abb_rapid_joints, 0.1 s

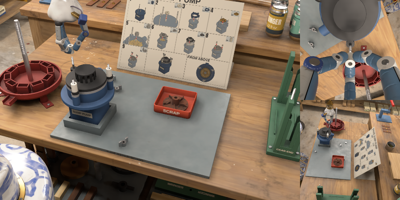R joints 20 20 29 98 -11 64 -106, 506 26 1041, 1 0 -100, -47 88 0, 11, tips 0 -12 146, 12 7 146, -12 7 146. Torso joints 537. Base. Camera -247 -452 1530, 75 24 -62, 31 -95 1
MoveAbsJ [19.5,20.3,28.6,98.4,-10.7,63.7,-106.0], vmax, fine, tool0;
g_MoveTo 10.5;
Set_thumb [0.0,-12.2,146.3];
Set_index [12.0,6.9,146.1];
Set_middle [-11.9,6.8,146.1];
Set_torso [537.2];
Set_base [0.0,0.0,0.0];

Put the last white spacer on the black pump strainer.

MoveAbsJ [19.5,20.6,28.5,99.0,-10.8,62.8,-105.8], vmax, fine, tool0;
g_MoveTo 0.0;
Set_thumb [0.0,-5.0,143.1];
Set_index [3.7,2.6,141.9];
Set_middle [-2.8,0.8,141.2];
